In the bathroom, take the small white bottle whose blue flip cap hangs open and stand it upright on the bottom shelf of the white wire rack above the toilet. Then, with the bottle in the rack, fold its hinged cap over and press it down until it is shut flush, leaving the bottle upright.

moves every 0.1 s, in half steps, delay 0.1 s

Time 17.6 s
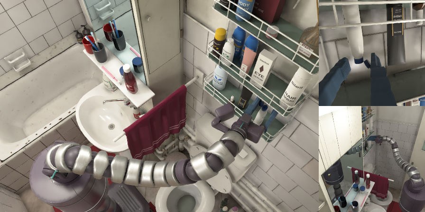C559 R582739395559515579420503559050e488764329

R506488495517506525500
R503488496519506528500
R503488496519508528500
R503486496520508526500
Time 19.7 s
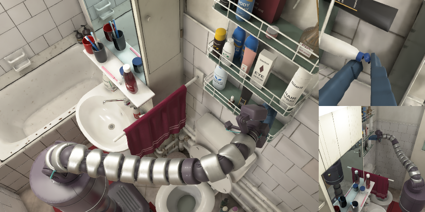C559 R589735390560516579466416542024e489748327

R497500495
R501502488
R501504488
R499504494
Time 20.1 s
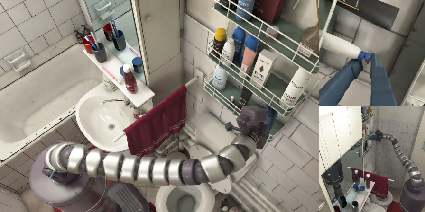C559 R590736389559515579466416542024e488747326

R498506496
R497508499
hold
hold
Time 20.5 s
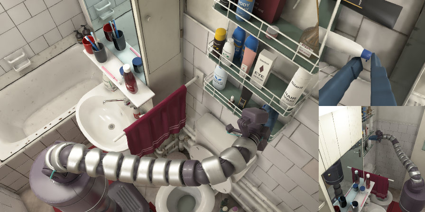C559 R590737388560515579466416542024e489747326

R493496495497500499516
R489486488496500497500
R476484470492498493500
R458486454487496489500
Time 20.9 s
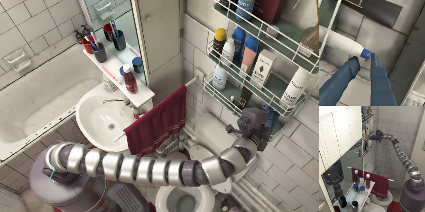C559 R590736387560516579465417543039e488747325

R448492443480494483500
R450498442477490481500
R453496448475486481500
R457498448475486481500
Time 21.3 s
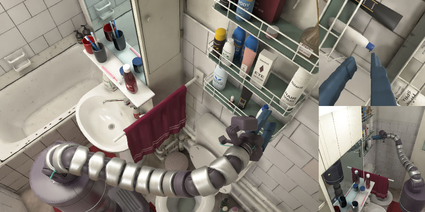C559 R581735375560521577456428554040e485753316

R458500454473486482500
R462500457473488482500
R460500458470488482500
R461502455470488482500
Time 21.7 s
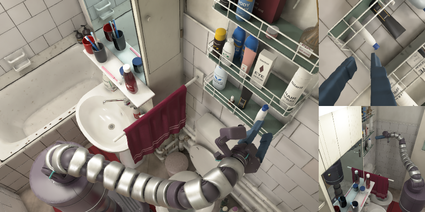C559 R573736365558528577443447563040e482750308

R467500463477490487500
R474500471484490490500
R484496486490494494500
hold
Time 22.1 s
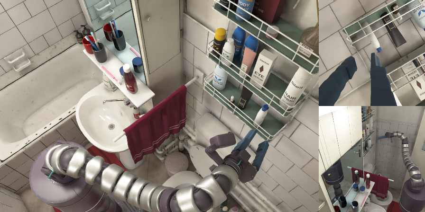C559 R566737356557535575434466566040e478748302

hold
hold
hold
hold
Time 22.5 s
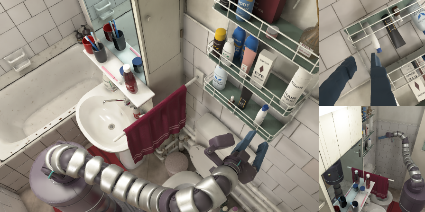C559 R566737356556536575433467566040e478747301

hold
R496496500
hold
hold
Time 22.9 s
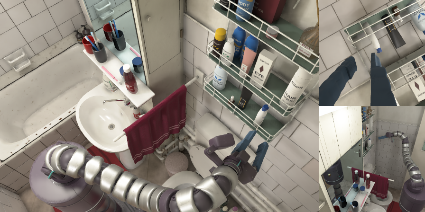C559 R566737356556536575433467566040e478747301

hold
hold
hold
hold
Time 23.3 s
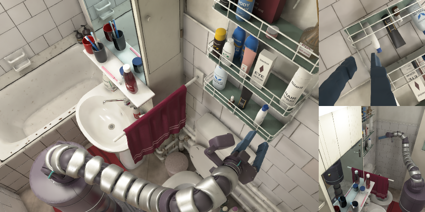C559 R566737356556536575433467566040e478747301

done
